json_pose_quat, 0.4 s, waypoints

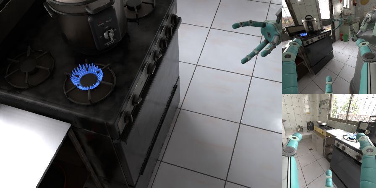R 337 -508 1069, 99 10 -7, 6 -91 -41, 142, tips 0 -82 147, 71 41 147, -71 41 147. L 465 125 1022, -9 -99 -7, -92 6 38, 142, tips 0 82 147, 71 -41 147, -71 -41 147. Camera 920 136 1948, -16 -58 -80, -91 41 -11
{"right": {"position": [0.337, -0.508, 1.069], "rotation": [0.177, -0.722, 0.117, -0.658], "gripper": 0.142, "thumb": [0.000, -0.082, 0.147], "index": [0.071, 0.041, 0.147], "middle": [-0.071, 0.041, 0.147]}, "left": {"position": [0.465, 0.125, 1.022], "rotation": [0.584, 0.589, -0.433, 0.353], "gripper": 0.142, "thumb": [0.000, 0.082, 0.147], "index": [0.071, -0.041, 0.147], "middle": [-0.071, -0.041, 0.147]}}

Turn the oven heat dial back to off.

{"right": {"position": [0.340, -0.516, 1.062], "rotation": [0.198, -0.708, 0.139, -0.663], "gripper": 0.126, "thumb": [0.000, -0.070, 0.147], "index": [0.061, 0.035, 0.147], "middle": [-0.061, 0.035, 0.147]}}
